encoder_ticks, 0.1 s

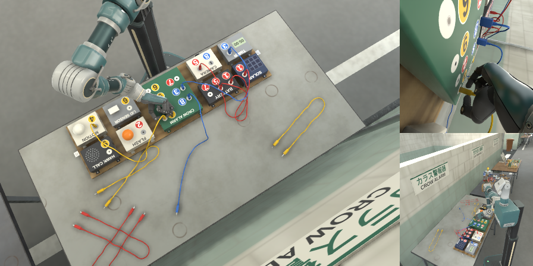R joints 15 93 -106 121 -76 -70 80, 238 -419 50, 60 -61 -52, 70 71 -2, 7, tips 13 32 105, 18 63 108, 7 45 64, -10 42 56, -22 41 51. Torso joints 793. Base. Camera 512 -670 1187, -9 22 -97, 91 40 0
2224,3111,838,3421,1184,1252,2953,7,13,32,105,18,63,108,7,45,64,-10,42,56,-22,41,51,793,0,0,2048

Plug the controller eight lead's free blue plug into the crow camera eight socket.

2224,3110,838,3421,1184,1253,2952,9,16,30,106,17,64,108,7,44,70,-10,41,61,-22,40,55,793,0,0,2048
